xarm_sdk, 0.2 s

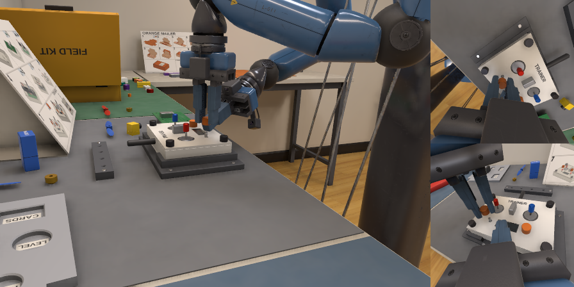R 370 -44 63, 76 52 -39, 57 -82 0, 0. L 386 5 89, 0 0 -100, 79 -62 0, 17. Base. Camera 543 634 238, -26 -92 -30, -96 26 3
right.set_servo_cartesian([369.9, -44.3, 63.3, 179.6, -66.8, 35.1])
right.set_gripper_position(0)
left.set_servo_cartesian([386.2, 5.2, 88.6, 179.9, 0.0, 51.8])
left.set_gripper_position(153)
base.move(0.0, 0.0, 0.0)

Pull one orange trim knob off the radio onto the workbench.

right.set_servo_cartesian([368.9, -45.5, 56.4, 179.8, -65.8, 35.0])
left.set_servo_cartesian([384.5, 25.2, 87.4, 180.0, 0.0, 51.8])
left.set_gripper_position(0)
base.move(0.0, -0.1, 0.0)
